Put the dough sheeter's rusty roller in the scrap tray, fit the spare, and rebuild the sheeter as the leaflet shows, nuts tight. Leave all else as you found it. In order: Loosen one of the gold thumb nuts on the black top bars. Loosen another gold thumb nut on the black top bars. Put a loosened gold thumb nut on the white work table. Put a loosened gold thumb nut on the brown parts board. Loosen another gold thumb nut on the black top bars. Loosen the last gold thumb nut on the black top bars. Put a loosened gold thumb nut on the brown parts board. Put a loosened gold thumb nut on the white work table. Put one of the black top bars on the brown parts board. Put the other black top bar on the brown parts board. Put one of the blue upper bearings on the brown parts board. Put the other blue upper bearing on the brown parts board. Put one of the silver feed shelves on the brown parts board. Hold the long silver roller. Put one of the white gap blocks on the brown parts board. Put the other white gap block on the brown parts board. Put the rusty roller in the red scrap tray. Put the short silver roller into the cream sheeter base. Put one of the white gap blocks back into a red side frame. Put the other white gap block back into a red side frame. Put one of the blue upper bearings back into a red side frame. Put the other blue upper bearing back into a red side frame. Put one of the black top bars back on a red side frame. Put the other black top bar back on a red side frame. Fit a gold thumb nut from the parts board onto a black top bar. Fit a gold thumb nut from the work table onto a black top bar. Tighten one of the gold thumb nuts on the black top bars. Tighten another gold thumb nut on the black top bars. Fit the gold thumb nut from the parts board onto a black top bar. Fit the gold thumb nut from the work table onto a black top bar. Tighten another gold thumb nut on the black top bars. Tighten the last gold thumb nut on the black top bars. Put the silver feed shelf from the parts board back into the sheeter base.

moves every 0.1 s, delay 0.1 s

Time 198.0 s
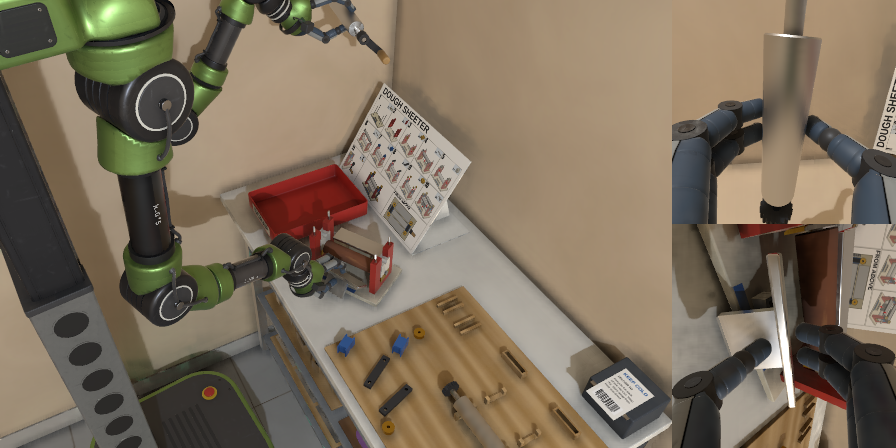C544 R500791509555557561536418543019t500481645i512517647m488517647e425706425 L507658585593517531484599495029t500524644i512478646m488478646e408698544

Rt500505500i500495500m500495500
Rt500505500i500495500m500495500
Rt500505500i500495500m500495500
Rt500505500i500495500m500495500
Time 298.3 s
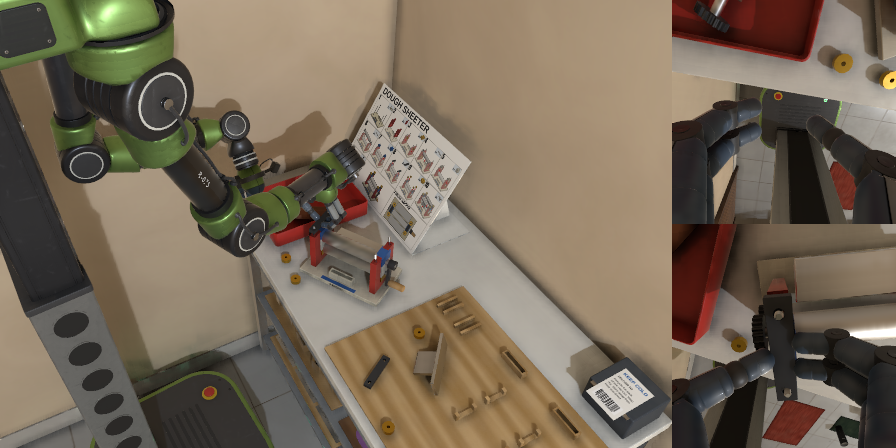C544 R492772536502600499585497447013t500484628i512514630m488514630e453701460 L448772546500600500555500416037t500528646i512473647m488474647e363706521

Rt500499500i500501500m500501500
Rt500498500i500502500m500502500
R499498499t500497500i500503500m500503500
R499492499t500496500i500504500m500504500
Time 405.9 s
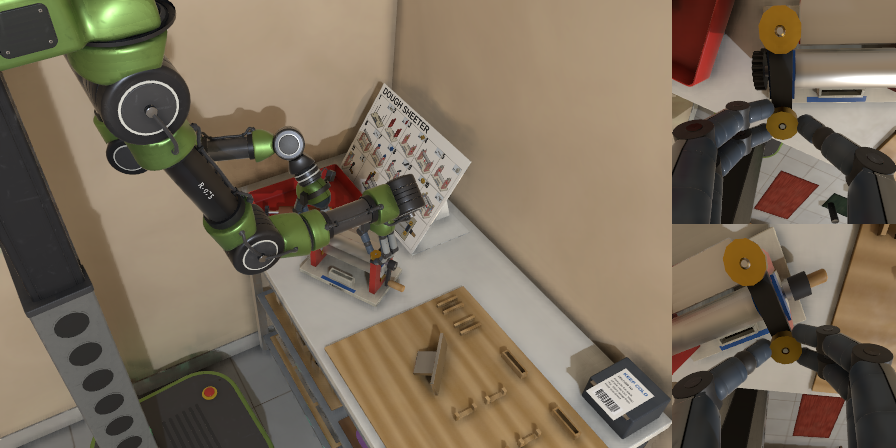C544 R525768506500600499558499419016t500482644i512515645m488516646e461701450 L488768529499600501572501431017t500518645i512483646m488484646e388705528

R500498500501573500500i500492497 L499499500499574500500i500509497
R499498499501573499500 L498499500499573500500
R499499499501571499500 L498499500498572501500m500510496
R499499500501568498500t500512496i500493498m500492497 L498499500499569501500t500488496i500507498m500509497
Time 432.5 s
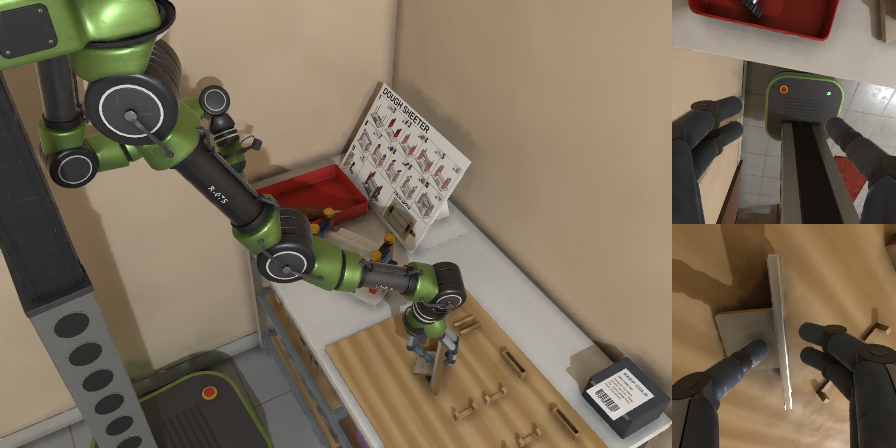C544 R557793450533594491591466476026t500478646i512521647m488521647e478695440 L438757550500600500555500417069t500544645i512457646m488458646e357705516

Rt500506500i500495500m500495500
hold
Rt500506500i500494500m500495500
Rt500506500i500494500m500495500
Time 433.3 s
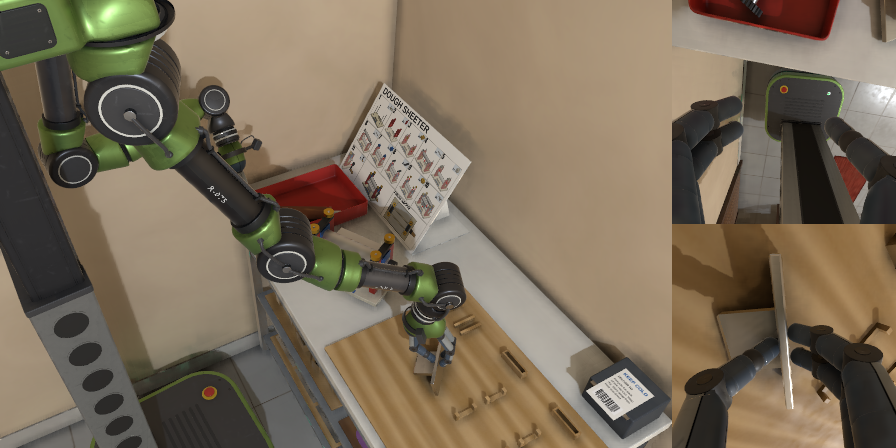C544 R557793450533594491591466476006t500488646i512511647m488512647e478695440 L438757550500600500555500417069t500544645i512457646m488458646e357705516

R499495500i500499499m500497499
R498489500t500512495i500492496m500494497
R497484501500497497500t500522489i500485493m500487493
R495479502499492492500t500529483i500480490m500482490
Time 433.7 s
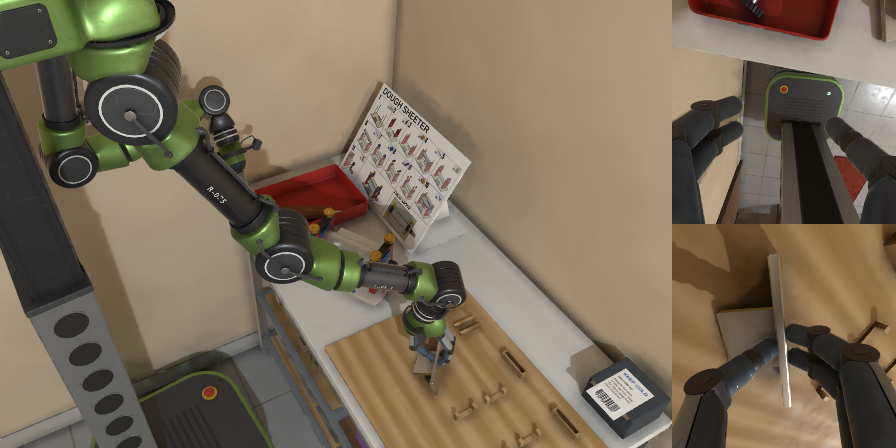C544 R557791450533594491591466476004t500488646i512509646m488509647e478695440 L438757550500600500555500417069t500544645i512457646m488458646e357705516

R489480506498487488500t500526484
R482481511497484484500t500525486
R475484516498482483500i500479490m500481491
R470487519498482482500
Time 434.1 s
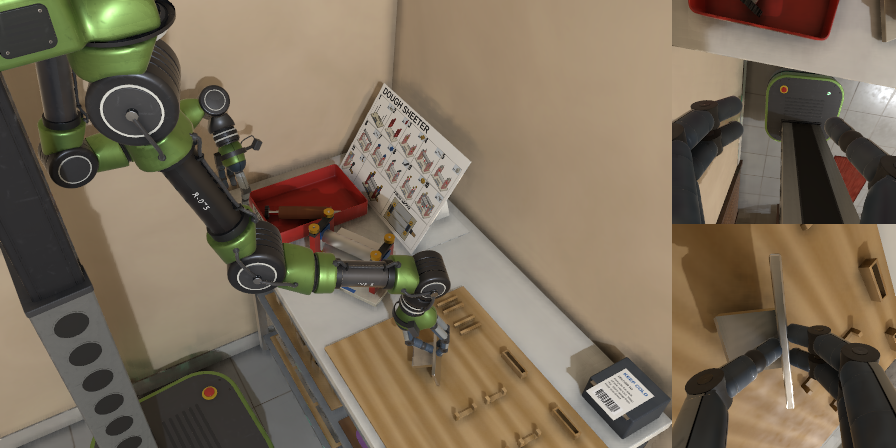C544 R554785452546589495588454489002t500491644i512509646m488509646e465701439 L438757550500600500555500417069t500544645i512457646m488458646e357705516

R467490522499482482500
R464492525500482481500
R462494527502482481500
R460495528503482481500
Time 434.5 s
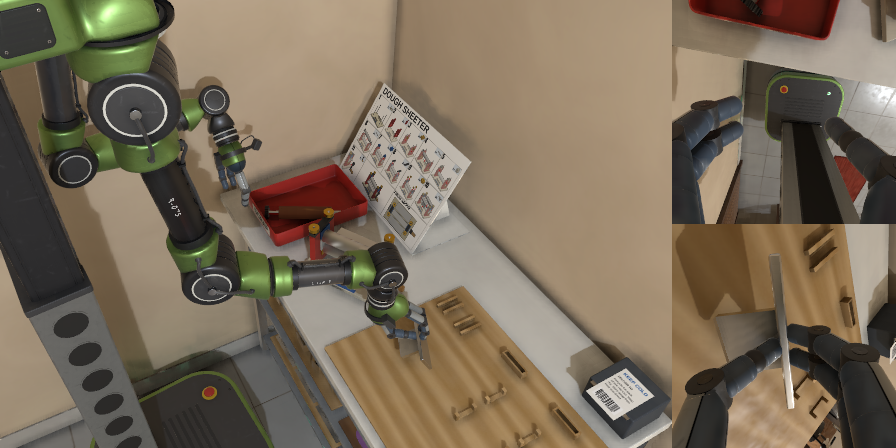C544 R544782460563578505577437506002t500491644i512509646m488509646e444706437 L438757550500600500555500417069t500544645i512457646m488458646e357705516

R459496528504482482500
R458496528504482482500
R458496529505482482500
R459497529506482482500
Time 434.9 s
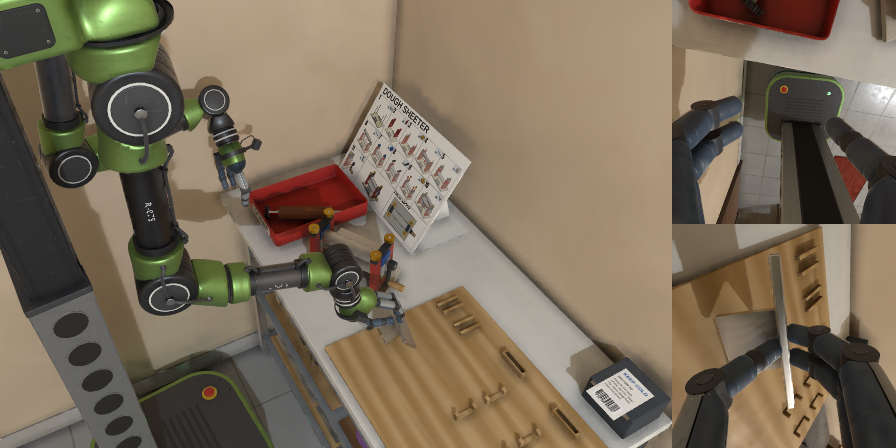C544 R532781469574563521561423517002t500491644i512509647m488509646e426706431 L438757550500600500555500417069t500544645i512457646m488458646e357705516

R459497529507482482500
R459497528508482483500
R460498528509482483500
R461498528510482484500
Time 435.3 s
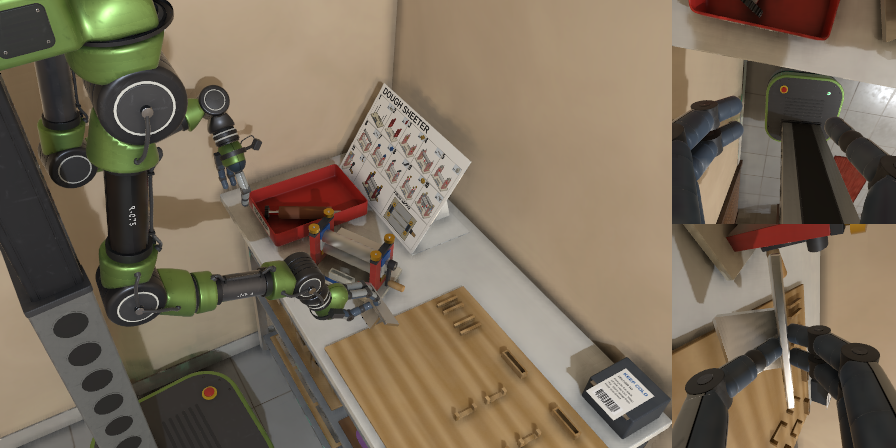C544 R519780479579546541541411521002t500491644i512509647m488509646e413704424 L438757550500600500555500417069t500544645i512457646m488458646e357705516

R462499528511482484500
R464499528511483485500t500524487m500480489
R466499528512482485500
R469499528513482486500
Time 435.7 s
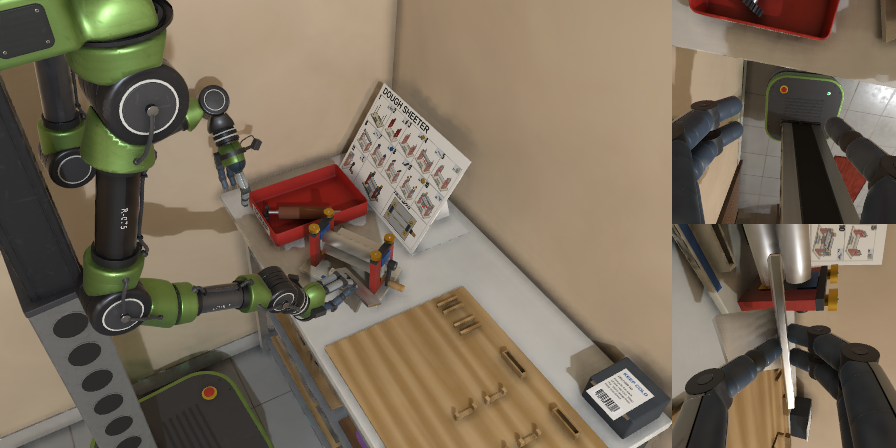C544 R507779489575527560521404517002t500491644i512509647m488509646e408702417 L438757550500600500555500417069t500544645i512457646m488458646e357705516

R474500525513483487500
R482501520511486489500
R488501517509489491500
R492502516509490492500
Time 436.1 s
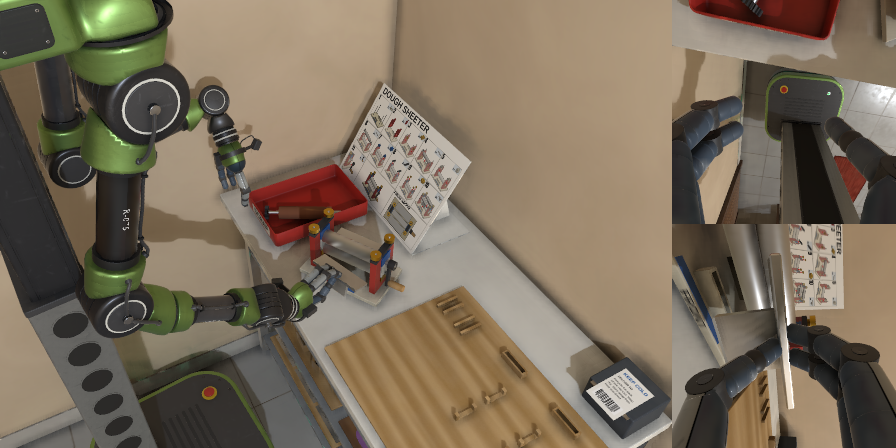C544 R499779497565508575506400505002t500491644i512509647m488509646e409702416 L438757550500600500555500417069t500544645i512457646m488458646e357705516

R496503516509489493500
R500503516510488492500
R508501520509490493500
R513501524
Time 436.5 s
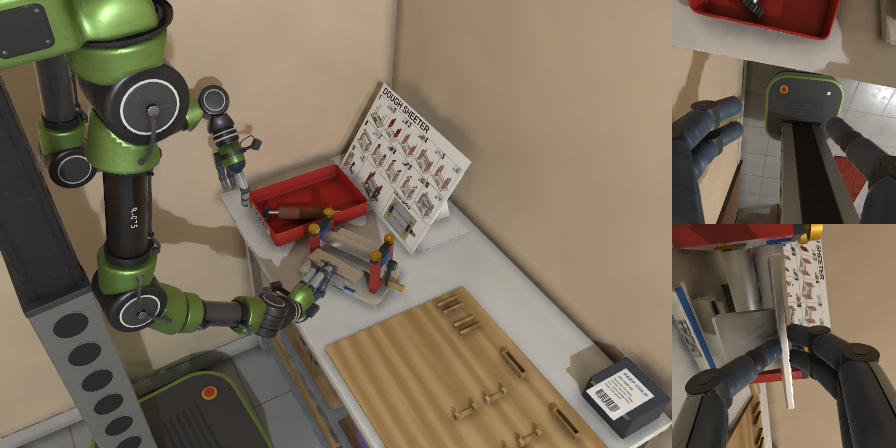C544 R497780503556495583498400496002t500491644i512509647m488509646e414704421 L438757550500600500555500417069t500544645i512457646m488458646e357705516

R513501521
R508501514
hold
hold
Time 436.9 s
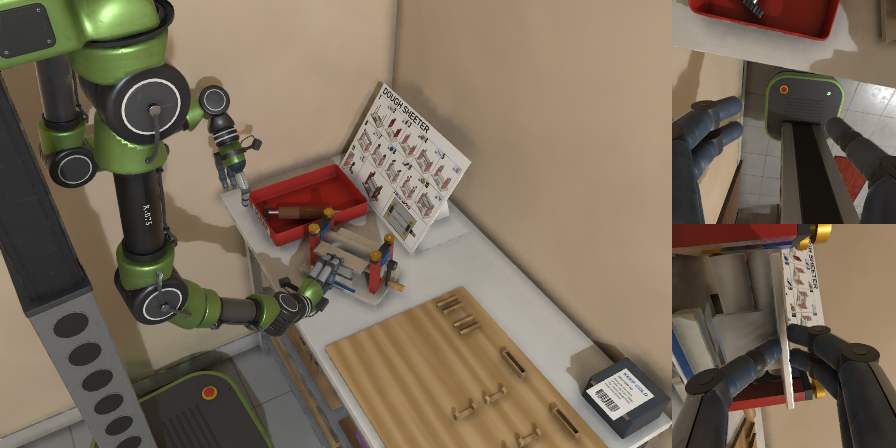C544 R501780509553491584495400492002t500491644i512509647m488509646e421705426 L438757550500600500555500417069t500544645i512457646m488458646e357705516

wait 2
Rt500523488i500478489m500480490
hold
R500500499
hold
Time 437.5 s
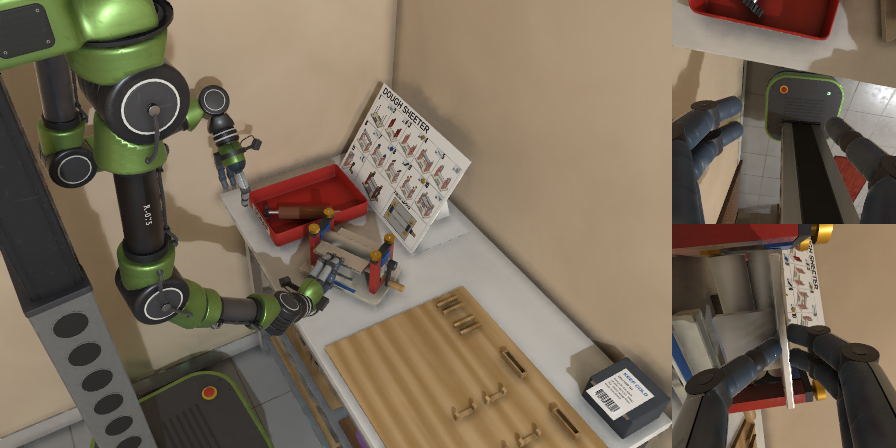C544 R501780509553491585495400492002t500490644i512509647m488509646e422706426 L438757550500600500555500417069t500544645i512457646m488458646e357705516

hold
R499499499
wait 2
R500504502501499499500
R502509504
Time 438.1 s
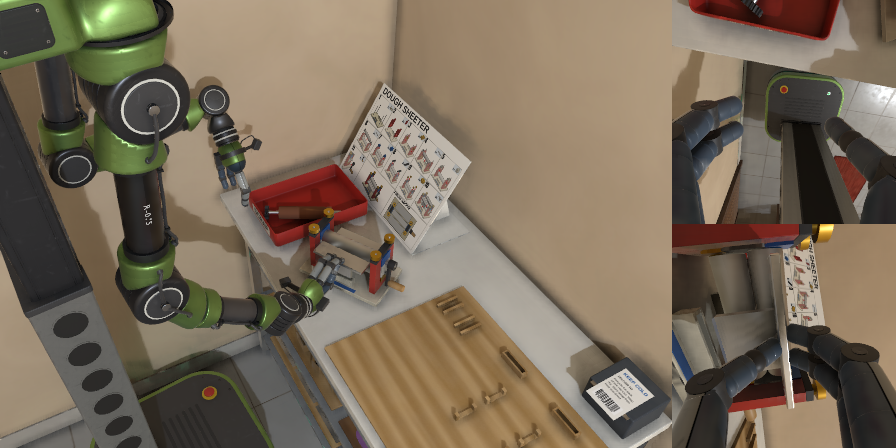C544 R501780509553491585495400492002t500490644i512509647m488509646e422706426 L438757550500600500555500417069t500544645i512457646m488458646e357705516

R502513504501499499500
R502513502
R500509500
hold
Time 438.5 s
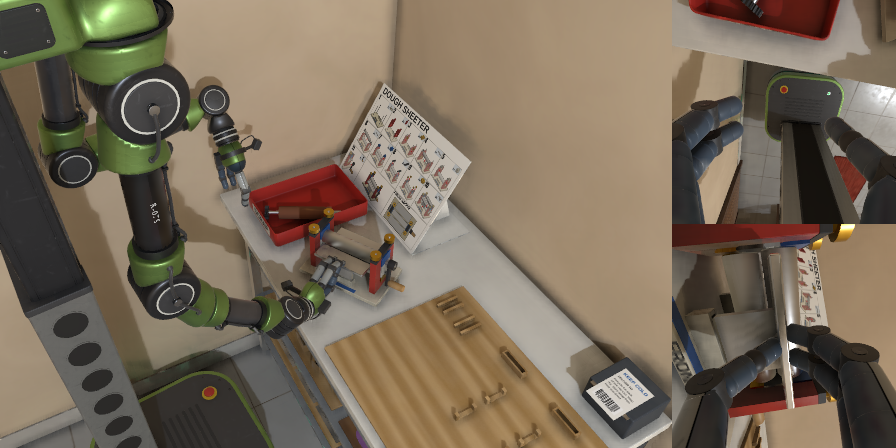C544 R502784510552489585495401491002t500491644i512509647m488509646e426706429 L438757550500600500555500417069t500544645i512457646m488458646e357705516

hold
hold
hold
R499506500
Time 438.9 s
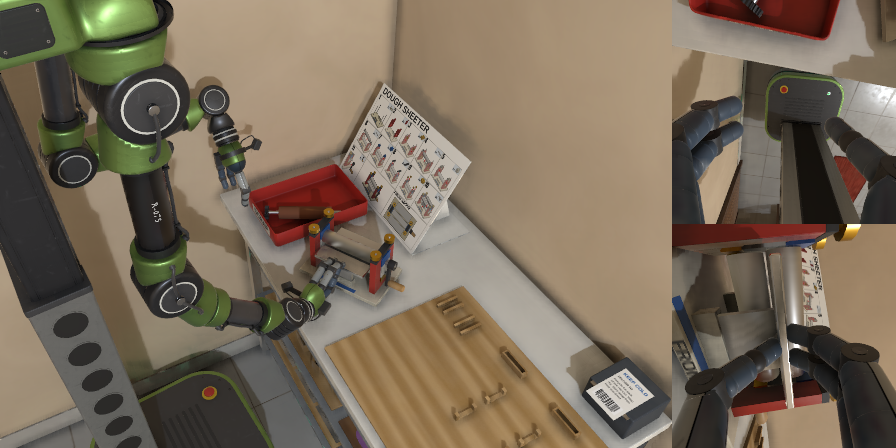C544 R502785510552489585495401491002t500490645i512509647m488509646e427706430 L438757550500600500555500417069t500544645i512457646m488458646e357705516

R499511500
R500510500
R500506499t500517492i500483492m500484493
Rt500506498i500494498m500494498
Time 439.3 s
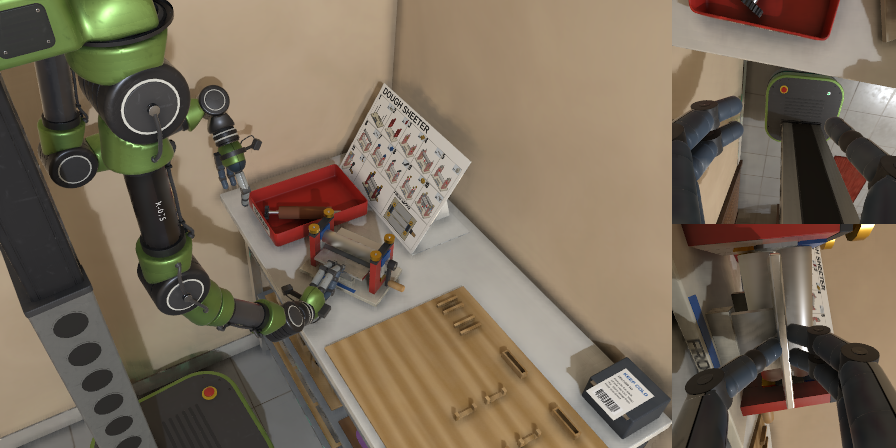C544 R502788510552489585495401491002t500491644i512509647m488509646e430707432 L438757550500600500555500417069t500544645i512457646m488458646e357705516

Rt500499500i500501500m500501500
Rt500498500i500502500m500502500
Rt500497499i500503499m500503499
Rt500496500i500503499m500503499
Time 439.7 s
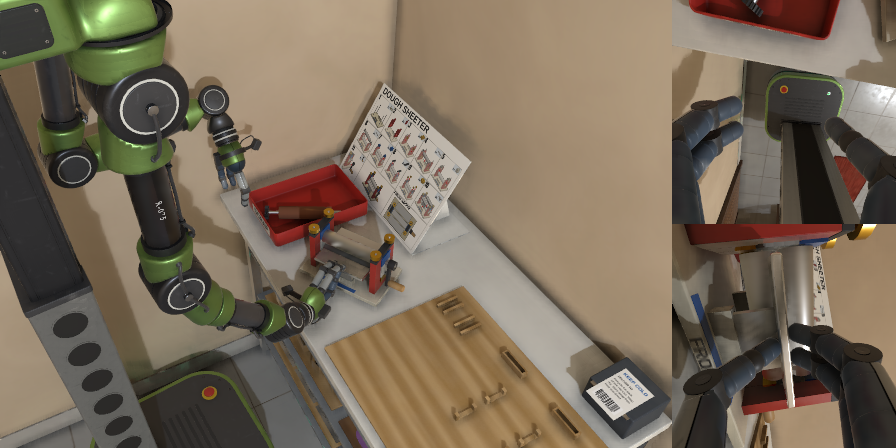C544 R502788510552489585494401491007t500489645i512512647m488512647e430707432 L438757550500600500555500417069t500544645i512457646m488458646e357705516

Rt500491500i500509499m500508499
Rt500492501i500507500m500507500 L499499500
hold
Rm500502501
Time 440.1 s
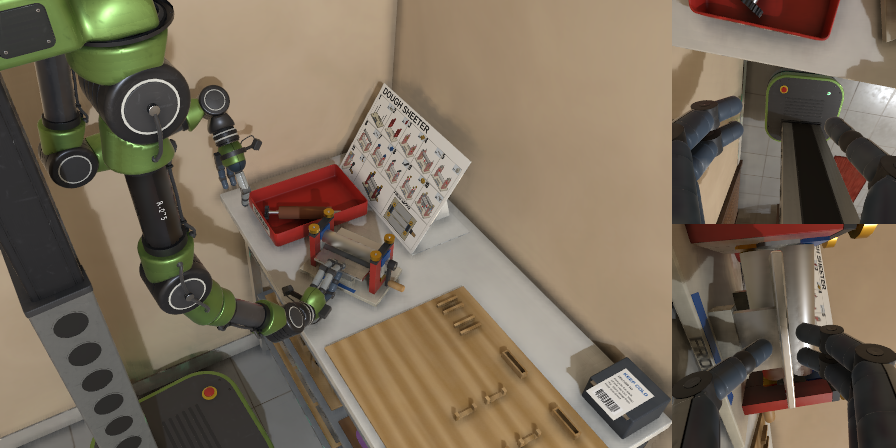C544 R502788510552489585495401491021t500480645i512519646m488519646e431707432 L438757550500600500555500417069t500544645i512457646m488458646e357705516

R497500497
R489500484
R479499471499500501500t500495500i500505500m500504500
R474495469496500503500t500494500m500505500
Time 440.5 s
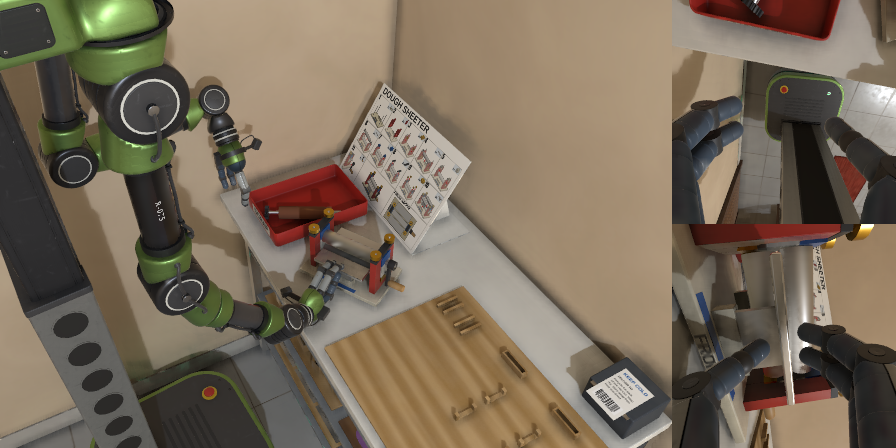C544 R500788508552490585495401491024t500479645i512520646m488520647e430706432 L438757550500600500555500417069t500544645i512457646m488458646e357705516

R474490475492500505500
R476484483489500507500t500494500i500506500m500506500
R476480487488501507500t500494500i500506500m500506500
R476477489488501507500t500499500i500502500m500501500
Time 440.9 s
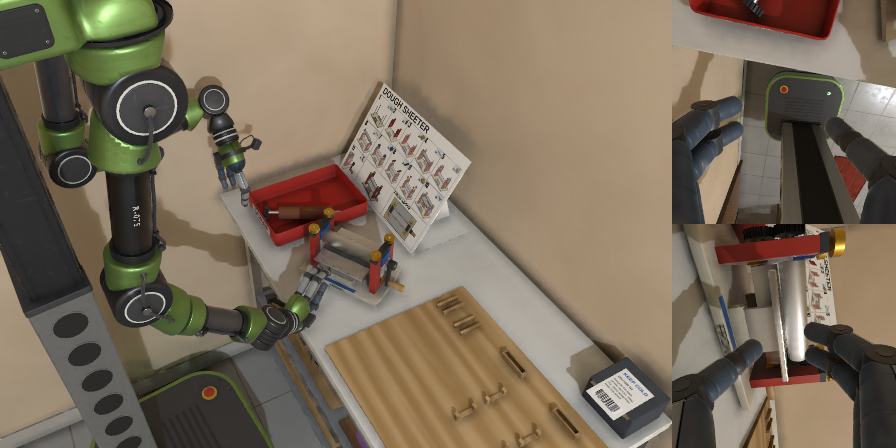C544 R492786500551500586501400500037t500472645i512526646m488526647e416704424 L438757550500600500555500417069t500544645i512457646m488458646e357705516

R479479492489501506500t500495500i500506500m500506500
R485483494490501505500
R491489495493501504500
R496494497496501502500i500502500
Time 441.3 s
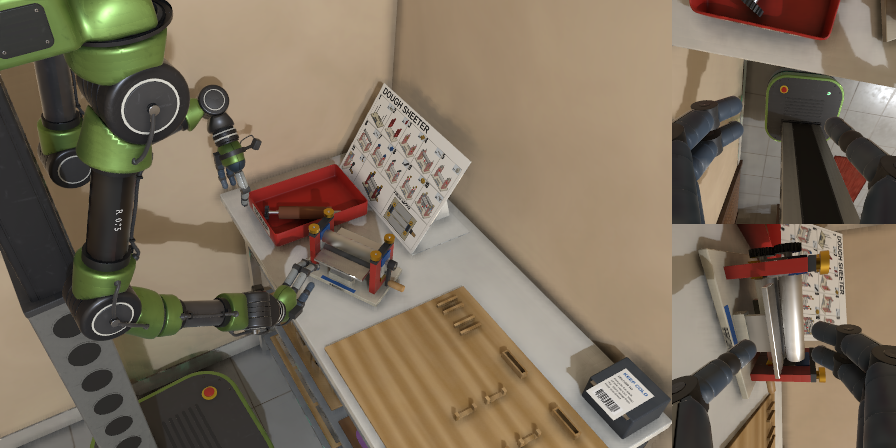C544 R485780498551514585508401512048t500467645i512532646m488532647e405700414 L438757550500600500555500417069t500544645i512457646m488458646e357705516

hold
hold
hold
hold
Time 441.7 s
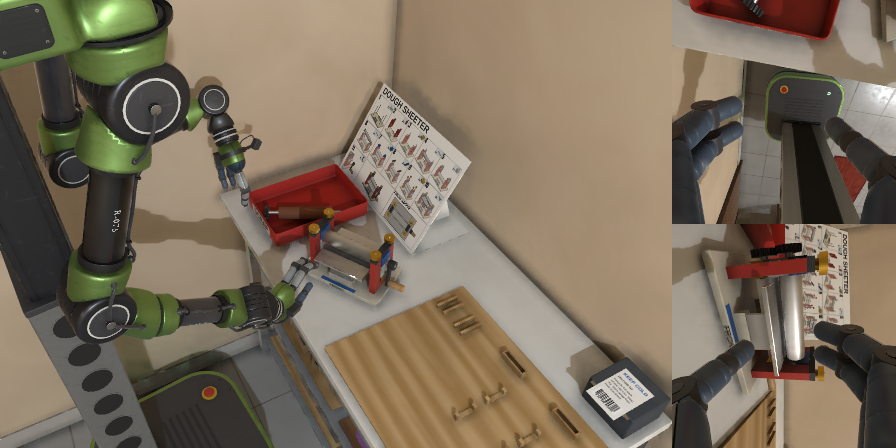C544 R485779497552517584509401514050t500466645i512533646m488533647e404699411 L438757550500600500555500417069t500544645i512457646m488458646e357705516

hold
hold
hold
hold
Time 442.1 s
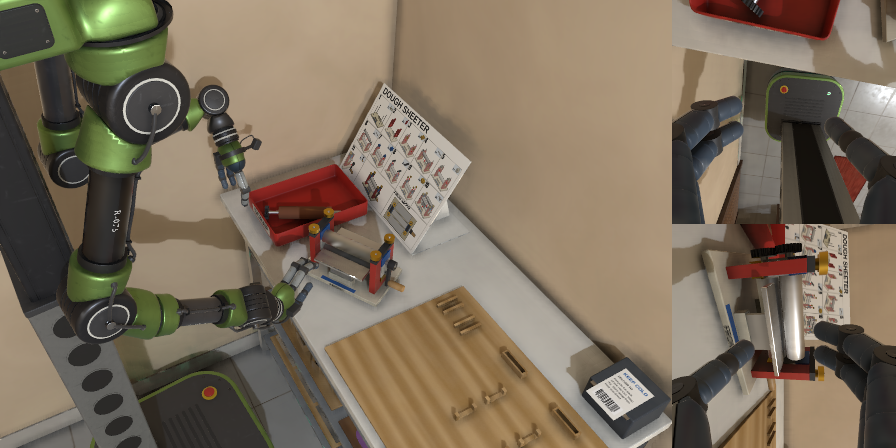C544 R485779497552517584509401514050t500466645i512533646m488533647e404699411 L438757550500600500555500417069t500544645i512457646m488458646e357705516

hold
hold
hold
hold
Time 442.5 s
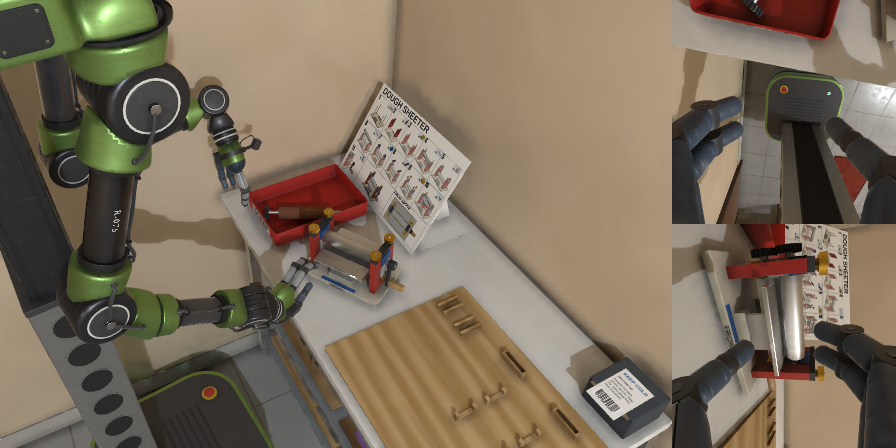C544 R485779497552517584509401514050t500466645i512533646m488533647e404699411 L438757550500600500555500417069t500544645i512457646m488458646e357705516

done
